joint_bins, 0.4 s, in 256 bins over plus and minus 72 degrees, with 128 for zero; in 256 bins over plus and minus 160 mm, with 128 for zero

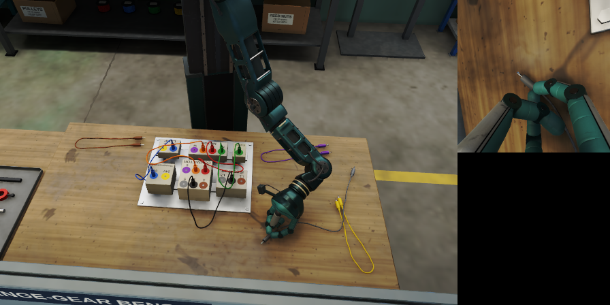R joints -38 20 43 -75 -87 -64, 480 73 856, 32 -47 -82, -46 68 -57, 14, tips 0 28 103, 7 4 148, -8 4 149. Torso joints 825. Base. Camera 962 -138 1866, -63 11 -77, 17 99 0

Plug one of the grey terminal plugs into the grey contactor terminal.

128 130 123 128 129 131 0 128 129 130 128 128 128 128 128 128 128 128 128 128
